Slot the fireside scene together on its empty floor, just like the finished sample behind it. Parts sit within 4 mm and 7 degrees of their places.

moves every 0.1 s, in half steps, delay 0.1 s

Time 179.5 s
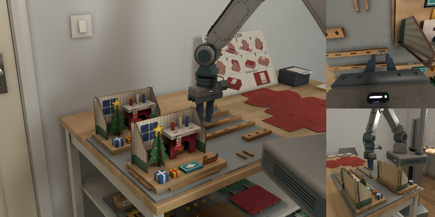C521 R534618524499600500417499444028e586491500

R500548500
R500536498
R500520500
R500508500
hold
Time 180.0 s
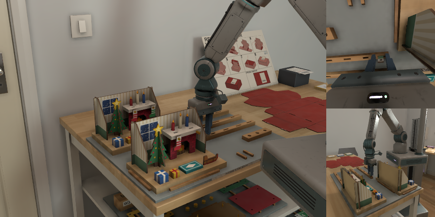C521 R534628524499600500417499444028e581497503

hold
hold
R500500500500500500482
hold
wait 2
R500490500500500500494
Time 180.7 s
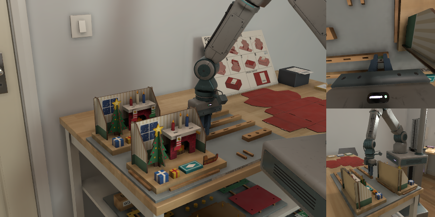C521 R534628524499600500417499444015e581497503

R500470500
R500442500
R502414500
R502398494
R499392486
